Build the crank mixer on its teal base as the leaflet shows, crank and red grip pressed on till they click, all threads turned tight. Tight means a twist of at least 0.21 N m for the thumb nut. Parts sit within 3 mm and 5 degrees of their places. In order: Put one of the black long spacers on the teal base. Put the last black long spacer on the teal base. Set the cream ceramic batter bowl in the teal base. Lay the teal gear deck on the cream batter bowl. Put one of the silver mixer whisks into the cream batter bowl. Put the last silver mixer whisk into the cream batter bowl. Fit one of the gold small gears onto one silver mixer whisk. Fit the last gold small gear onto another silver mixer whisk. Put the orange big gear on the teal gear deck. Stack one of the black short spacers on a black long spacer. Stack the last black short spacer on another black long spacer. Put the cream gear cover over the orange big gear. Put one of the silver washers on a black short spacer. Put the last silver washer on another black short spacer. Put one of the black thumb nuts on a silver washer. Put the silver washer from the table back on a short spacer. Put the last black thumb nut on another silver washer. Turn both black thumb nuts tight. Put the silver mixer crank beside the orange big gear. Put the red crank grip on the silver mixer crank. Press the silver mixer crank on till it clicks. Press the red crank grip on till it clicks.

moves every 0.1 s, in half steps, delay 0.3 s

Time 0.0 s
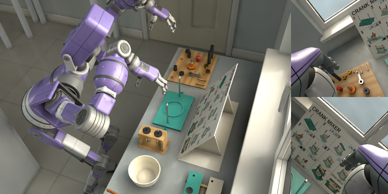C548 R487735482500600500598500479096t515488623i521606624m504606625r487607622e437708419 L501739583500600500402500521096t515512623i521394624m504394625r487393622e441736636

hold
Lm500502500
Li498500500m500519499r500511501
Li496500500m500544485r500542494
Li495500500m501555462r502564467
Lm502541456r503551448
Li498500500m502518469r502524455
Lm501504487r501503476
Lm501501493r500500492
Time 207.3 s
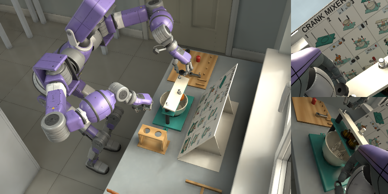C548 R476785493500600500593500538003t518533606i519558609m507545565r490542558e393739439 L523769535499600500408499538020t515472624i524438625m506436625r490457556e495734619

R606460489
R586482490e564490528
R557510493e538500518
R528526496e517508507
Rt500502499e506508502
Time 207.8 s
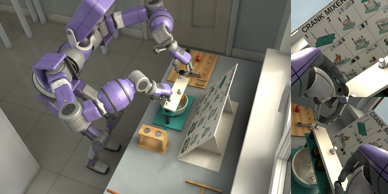C548 R500770491499600500592501538003t518533606i519558609m507545565r490542558e412732445 L523769535499600501408499538020t515472624i524438625m506436625r490457556e495734619

R501504498t500501499i500496497m500500501r500500501
Rm500499502
Rr500499502
R497502501m500500502
R493504501
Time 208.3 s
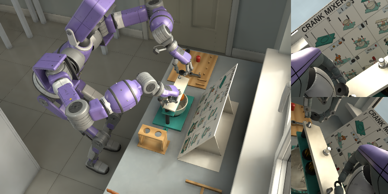C548 R505773491500600500592500538003t518533607i518558608m507545565r490542558e417733447 L523769535499600500408499538020t515472624i524438625m506436625r490457556e495734619

R490504503
R488504502502500501500
R492506503
R497508501
R500510500
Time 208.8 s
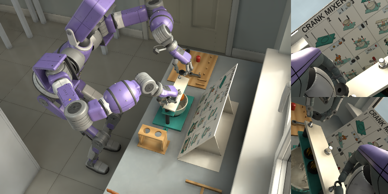C548 R504774491500600500592500538003t518533607i518558608m507544567r490541560e416733447 L523768535499600500408499539020t515472624i524438625m506436625r490457556e495734619

R498512499
R498512499
R500512500
R500500500
Ri500497499r500500501
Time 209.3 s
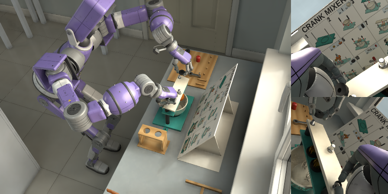C548 R503776491500600501593500538003t518533607i518558608m507544567r490541560e416734446 L523769535499600500408499539020t515472624i524438625m506436625r490457556e495734619

hold
hold
hold
hold
hold
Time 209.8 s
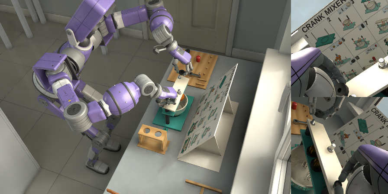C548 R503776491499600501593500538003t518533607i518558607m507544567r490541561e416734446 L523768535499600500408499539020t515472624i524438625m506436625r490457556e495734619

hold
R500502500
R500506500r500500499
R500510500t500502499
R500512500
R498508499
hold
Ri501496499m500500499
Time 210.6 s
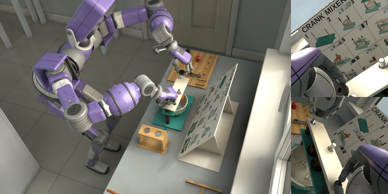C548 R503777491499600501593500538003t518533607i518558607m507544567r490541560e416735446 L523769535499600500408499538020t515472624i524438625m506436625r490457556e495734619

Ri501496498r500501499
hold
Rt500501499i500498499r500500499
Rt500499500i499500500m500500501r500499501
Ri500501500
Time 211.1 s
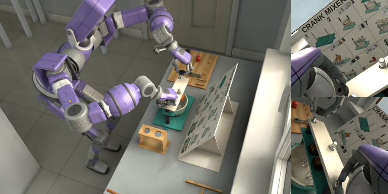C548 R503778491499600501593500538003t518533607i519558608m507544567r490542560e415735446 L523769535499600500408499538020t515472624i524438625m506436625r490457556e495734619

Rt500497500i500502500
Rt500497500i500503500 Lm500510496
Rt500496500i499505500
R502500501t500498500m500499503r500499503
Rm500499505r500499504
